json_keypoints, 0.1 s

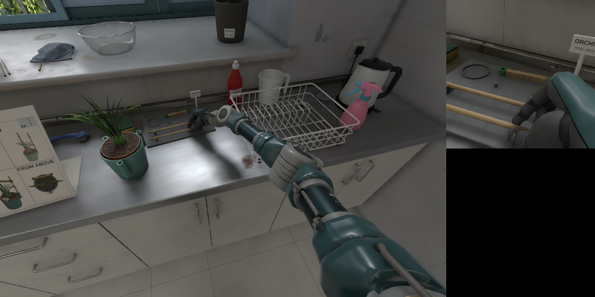R 790 -51 32, 13 59 -79, 96 12 24, 0, tips 15 37 124, 16 56 126, 6 44 66, -10 41 60, -21 41 54. Base. Head -15 46. Camera 133 -24 579, 67 -18 -72, -26 -97 0
{"arm": {"points": [773.9, -121.7, 127.7, 780.0, -51.7, 29.9, 799.2, -49.4, 34.8], "thumb": [14.9, 37.4, 124.5], "index": [16.2, 55.8, 126.1], "middle": [6.2, 43.8, 66.5], "ring": [-9.8, 41.0, 59.6], "little": [-21.3, 40.6, 53.7]}, "base": [0.0, 0.0, 0.000], "head": [-0.260, 0.806]}

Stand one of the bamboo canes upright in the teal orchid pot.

{"arm": {"points": [773.9, -122.1, 129.4, 780.0, -52.1, 31.6, 799.2, -49.8, 36.5], "thumb": [15.6, 44.2, 122.6], "index": [17.3, 48.2, 123.8], "middle": [6.1, 43.7, 66.8], "ring": [-9.8, 40.7, 59.5], "little": [-20.5, 40.2, 54.2]}, "base": [0.1, 0.2, 0.000]}
